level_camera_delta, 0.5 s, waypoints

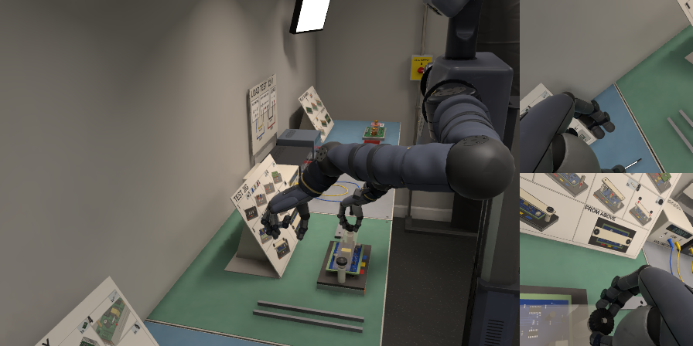R 271 721 1333, -1 100 -1, -65 0 76, 24, tips 14 27 124, 24 66 125, 5 66 125, -10 42 56, -22 42 51. L 42 509 920, 0 100 0, 95 0 -31, 40, tips 15 -19 124, 24 -74 125, 6 -75 125, -10 -40 66, -21 -39 60. Base. Camera 822, -2 36 93, 100 5 0

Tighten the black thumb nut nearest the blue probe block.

R499499498501584499485t504514496i499492498m500494498r500500500l500500500 L499501500500500500501t500500500i500500500m500500500r500500500l500500500 B500500500
